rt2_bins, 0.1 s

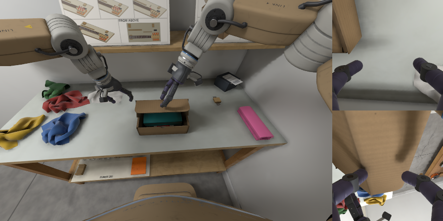R 409 -7 1019, -24 51 -83, -96 1 28, 46, tips 0 -35 145, 0 27 145. L 513 195 932, 24 -10 -96, 1 99 -10, 70, tips 0 44 146, 0 -43 147. Base. Head -3 49. Camera 105 -4 1312, 65 -3 -76, -5 -100 0

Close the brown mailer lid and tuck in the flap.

0 127 128 127 128 128 128 102 128 128 128 128 128 128 128 128 128 128 128 128 113 128 128 128 128 128 128 128 128 128 128 128
